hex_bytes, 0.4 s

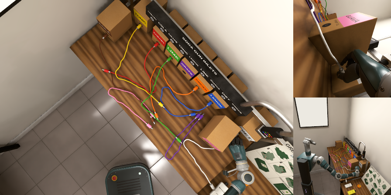R 514 1285 -122, 24 64 73, -58 -51 63, 13, tips 15 28 124, 15 66 125, 7 44 73, -10 40 66, -22 39 59. Base. Camera 1338, 1 100 9, 100 -1 0

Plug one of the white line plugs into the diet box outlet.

7F77FF7EC800800800EE38018318007FF7E28018017F2806800800800800800800800800800
